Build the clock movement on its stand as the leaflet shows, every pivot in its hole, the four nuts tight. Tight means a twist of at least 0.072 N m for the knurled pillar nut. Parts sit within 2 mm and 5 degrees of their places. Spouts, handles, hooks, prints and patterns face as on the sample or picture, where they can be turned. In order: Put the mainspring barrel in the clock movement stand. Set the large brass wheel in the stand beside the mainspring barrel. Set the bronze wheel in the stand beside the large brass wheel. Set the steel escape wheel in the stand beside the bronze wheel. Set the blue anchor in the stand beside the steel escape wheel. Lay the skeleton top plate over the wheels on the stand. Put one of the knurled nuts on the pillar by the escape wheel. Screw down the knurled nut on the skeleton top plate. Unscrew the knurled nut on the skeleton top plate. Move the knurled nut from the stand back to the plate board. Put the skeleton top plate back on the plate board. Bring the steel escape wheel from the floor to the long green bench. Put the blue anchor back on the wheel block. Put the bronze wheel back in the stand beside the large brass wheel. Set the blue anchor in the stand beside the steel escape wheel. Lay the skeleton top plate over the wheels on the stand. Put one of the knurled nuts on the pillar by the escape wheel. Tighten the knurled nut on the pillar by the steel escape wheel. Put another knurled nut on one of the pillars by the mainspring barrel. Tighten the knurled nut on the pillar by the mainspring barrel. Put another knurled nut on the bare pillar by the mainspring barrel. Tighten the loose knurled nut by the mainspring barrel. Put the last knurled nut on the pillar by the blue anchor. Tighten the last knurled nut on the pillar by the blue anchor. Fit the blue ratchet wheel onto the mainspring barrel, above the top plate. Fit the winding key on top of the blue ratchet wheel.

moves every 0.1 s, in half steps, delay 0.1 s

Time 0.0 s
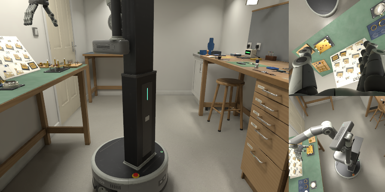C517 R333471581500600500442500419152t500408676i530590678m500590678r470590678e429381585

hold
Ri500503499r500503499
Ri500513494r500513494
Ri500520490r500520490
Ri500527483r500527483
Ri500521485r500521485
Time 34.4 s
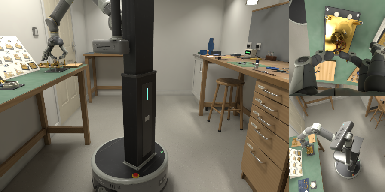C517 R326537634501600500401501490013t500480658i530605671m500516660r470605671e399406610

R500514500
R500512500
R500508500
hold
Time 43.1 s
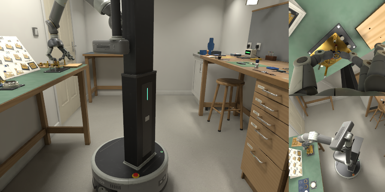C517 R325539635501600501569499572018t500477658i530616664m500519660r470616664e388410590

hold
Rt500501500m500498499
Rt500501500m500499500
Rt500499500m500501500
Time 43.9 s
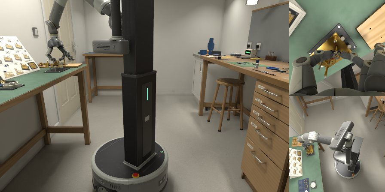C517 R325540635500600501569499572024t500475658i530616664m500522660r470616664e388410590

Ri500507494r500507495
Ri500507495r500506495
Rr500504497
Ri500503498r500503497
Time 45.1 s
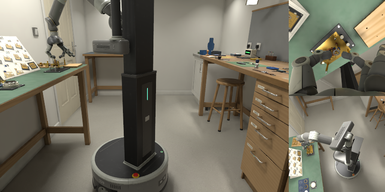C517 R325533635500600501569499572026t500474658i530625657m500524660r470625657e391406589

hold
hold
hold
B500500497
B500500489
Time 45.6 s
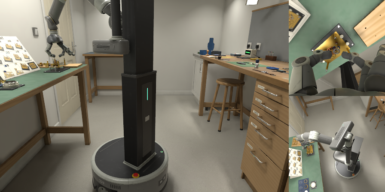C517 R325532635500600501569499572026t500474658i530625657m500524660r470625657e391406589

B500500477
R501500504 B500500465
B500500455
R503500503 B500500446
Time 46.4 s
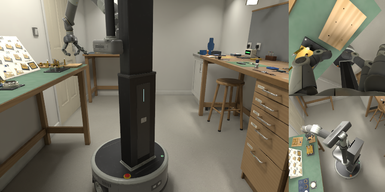C517 R350532674501600500586499550026t500474658i530625657m500524660r470625657e401406613

R501500501 B500500424
B500500425
B500500428
B500500434
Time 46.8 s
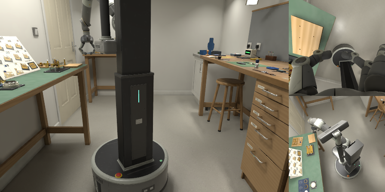C517 R378532700501600500596499529026t500474658i530625657m500524660r470625657e414406628

B500500440
R499500499 B500500448
B500500458
B500500468
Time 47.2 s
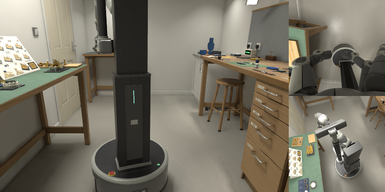C517 R403532715501600500599499512026t500474658i530625657m500524660r470625657e425406637

R497498497 B500500480
B500500492
R496500499 B505500503
B516500513
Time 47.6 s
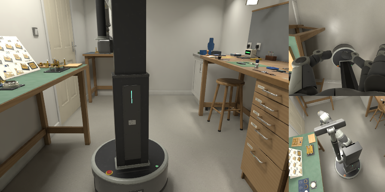C517 R410532718500600500600500507026t500474658i530625657m500524660r470625657e427406639

B528501523
B539501532
B548502537
B555502543
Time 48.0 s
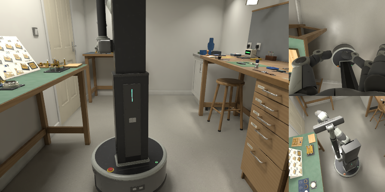C517 R395532726501600500599499514026t500474658i530625657m500524660r470625657e416406650

R497500500 B560503547
B563503550
B563503549
B561503547
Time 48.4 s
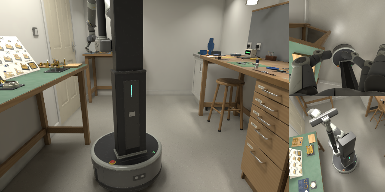C517 R364532738501600500596499529026t500474658i530625657m500524660r470625657e397406667

B557502544
B550502539
B542502534
B532501525
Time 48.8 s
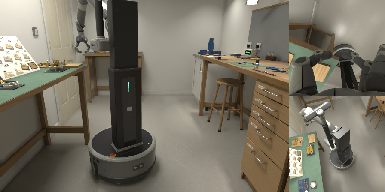C517 R336532746501600500591499542026t500474658i530625657m500524660r470625657e379406678

B520501514
R506498503 B508500507
hold
hold
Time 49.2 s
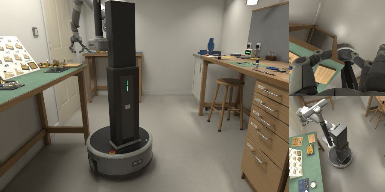C517 R328532748501600500589499545026t500474658i530625657m500524660r470625657e374406681

hold
hold
hold
hold
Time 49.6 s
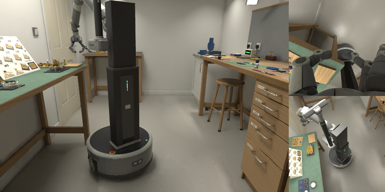C517 R328532747501600500589499545026t500474658i530625657m500524660r470625657e374406681

R487500487
R471500473
R450498454501498499500
R432498438
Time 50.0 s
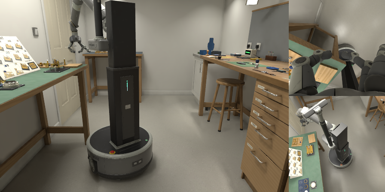C517 R323532743501600500589499545026t500474658i530625657m500524660r470625657e372406677

R419500425
R412500418500498497500
R409500415
R408502414501498499500
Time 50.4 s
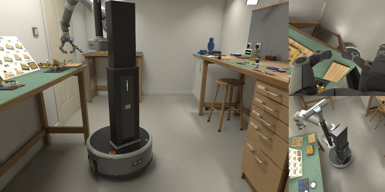C517 R305531726503600501588497547026t500474658i530625657m500524660r470625657e364411668

R409502415
R409502415500498500500
R408504416500498500500
R408508416500498500500
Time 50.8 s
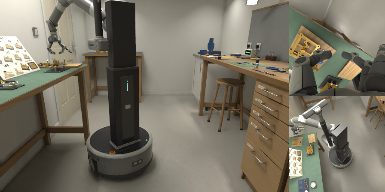C517 R285532707504600502588496547026t500474658i530625657m500524660r470625657e356419659

R414510419500496500500
R419512425500498500500
R436516440500498500500
R454520458
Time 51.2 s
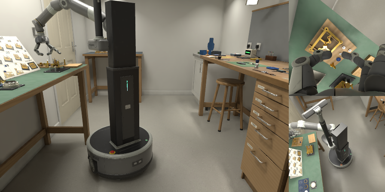C517 R266534690505600503587494549026t500474658i530625657m500524660r470625657e348432653

R476522478
R493522496
hold
R501504501
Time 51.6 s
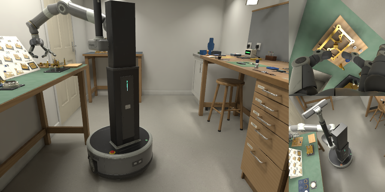C517 R261539686505600503587495549026t500474658i530625657m500524660r470625657e346437653

hold
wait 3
R501498501
hold
hold
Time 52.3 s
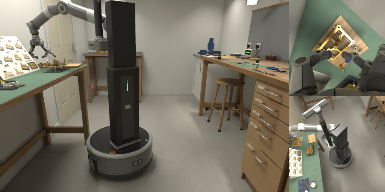C517 R262539686504600502587495549026t500474658i530625657m500524660r470625657e346437653

hold
R500518500
R500536500
R500550500501500499500
R500548500
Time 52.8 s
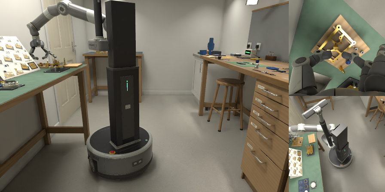C517 R262544686505600502587495549026t500474658i530625657m500524660r470625657e345441653

R501540499
R500526500
hold
hold
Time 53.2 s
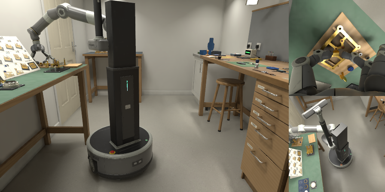C517 R262552686505600503587494549026t500474658i530625657m500524660r470625657e344444653

hold
R501500499
Rt500504500m500496500
R500500500t500505500m500495500
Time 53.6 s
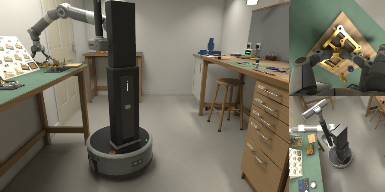C517 R262552686505600503587494549025t500474658i530625657m500523660r470625657e344444653

Rt500505500m500495500
Rt500504500m500495500
Rt500498500m500495500
Rm500498500
Rt500503498i500499501m500494497r500497502
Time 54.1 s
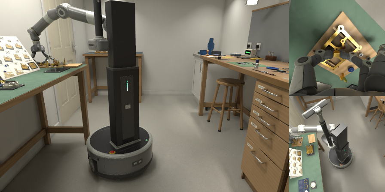C517 R262552686505600503587494549016t500477658i530625657m500517660r470625657e344444653

Rt500509496i500495504m500488493r500493506
R500498500t500512494i500492507m500483489r500493506
R501486499i500493506m500484491r500492506
R506470494t500511495i500492506m500483491r500492506
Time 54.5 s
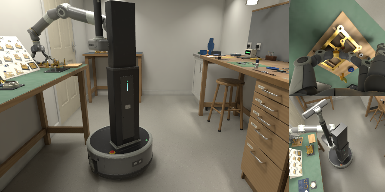C517 R262551686505600503587494549012t500479657i530618663m500515659r470617663e344443653

R523460481500498500500i500491506r500492506
R540452464500496500500i500493505r500492505
R559448446500496500500i500492505r500492505
R575450433500494500500i500492505r500492505
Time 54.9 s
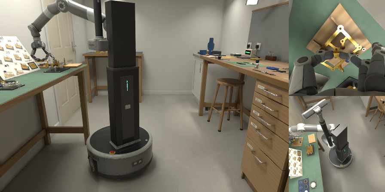C517 R270542678504600503586495551012t500480657i530609670m500515659r470607670e350427646

R582456426500494500500r500492505
R585460424500494497500i500495502r500493504
R586462422500494497500
R585466424500494497500i500496502
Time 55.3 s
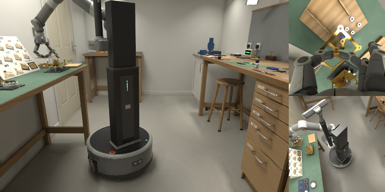C517 R288533661503600503583495556012t500480657i530600674m500515659r470599675e364408636

R586468422500494497500i500495502r500498501
R586470422500492497500
R588472421500492497500
R585476421500494497500
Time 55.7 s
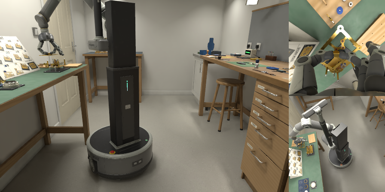C517 R307526644503600504580495560012t500480657i530595676m500515659r470597676e380394628

R580482425500494497500
R575488433500494497500
R559498449499496499500
R540506464
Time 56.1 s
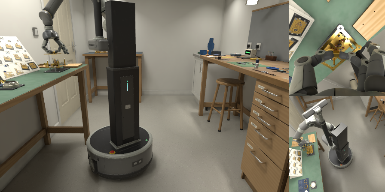C517 R323524630503600504577495563012t500480657i530595676m500515659r470597676e393387625

R520514481
R504518493
R501512499
hold
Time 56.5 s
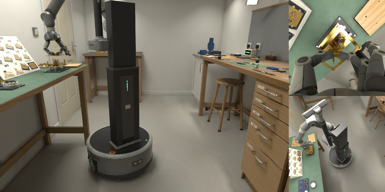C517 R326527627504600503577495563012t500480657i530595676m500515659r470597676e393387624

R501498501500498500500
hold
R500502500
R500512500
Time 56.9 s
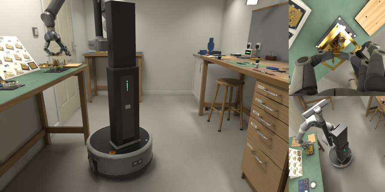C517 R326527627504600503577495564012t500480657i530595676m500515659r470597676e392387624

R501522501500500503500
R501522501
R501518499
R500516500
